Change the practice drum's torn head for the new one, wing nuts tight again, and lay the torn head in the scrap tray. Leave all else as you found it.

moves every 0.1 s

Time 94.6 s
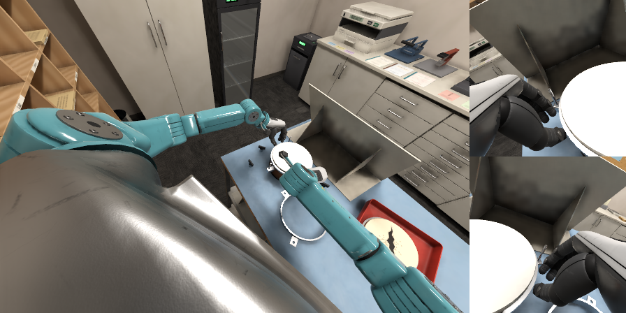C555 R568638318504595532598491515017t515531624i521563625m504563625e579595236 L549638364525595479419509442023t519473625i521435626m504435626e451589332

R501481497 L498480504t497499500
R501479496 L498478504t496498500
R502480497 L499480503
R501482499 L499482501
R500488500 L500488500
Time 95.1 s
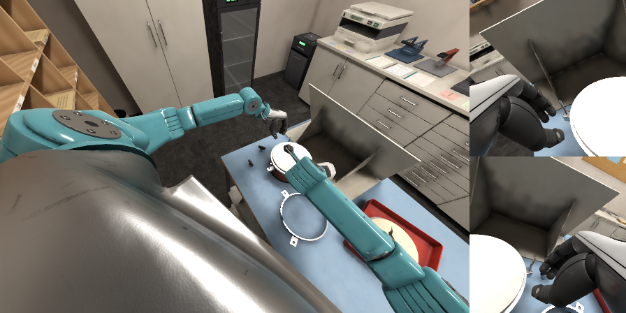C555 R569628317504595532598491515021t515529624i521565625m504565625e582592237 L548628366525595480419509442022t515472625i521435626m504435626e450585335

hold
hold
hold
R504497488500496500500 L498498485500496501500
R509495475500491500500e526499475 L495495468500491501500
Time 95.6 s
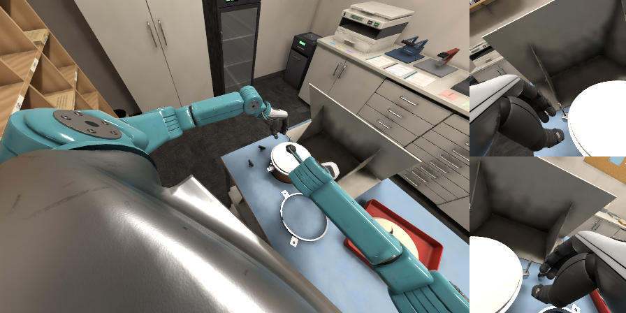C555 R570626314502595532598491519021t515529624i521565625m504565625e583592235 L548626362525595480421508439022t515472625i521435626m504434626e449586334

R515496462500488500500e535499462 L494496452500488500500
R517498456500486500500e537498452 L494498442500487500500
R518501451499485501500e537495444 L494500435500485500500
R519501450499484500500e535489439 L494500432500484500500
R519501449499484500500e532483435 L495500430500484500500
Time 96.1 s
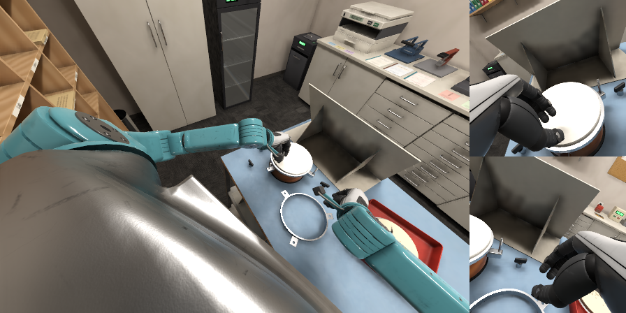C555 R579625290494595531589491544021t515529624i521565625m504565625e602590209 L545625331529595488439509421022t515472625i521435626m504434626e443597323

R518502450500484500500e526477433 L496502430500484500500
R516510456500485501500e519475436 L496511434500484500500
R514521464500485501500 L496521441499485501500
R512532480500487500500 L495532459499487501500
R509537496500489500500 L495537478500489501500e498511472
